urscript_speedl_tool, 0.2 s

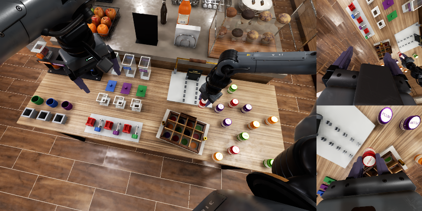R 250 704 339, 0 100 0, 61 0 -79, 38. L -170 362 248, 0 100 0, 80 0 60, 94. Base. Camera 1607, 0 91 40, 100 0 0

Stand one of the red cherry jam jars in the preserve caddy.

speedl(in_tool([-0.222, -0.064, -0.010, 0.01, 0.01, 0.35]), a=5) # right
rq_move(179) # right
speedl(in_tool([0.000, 0.000, 0.000, 0.00, 0.00, 0.00]), a=5) # left
rq_move(0) # left
set_base([0.000, 0.000, 0.00])
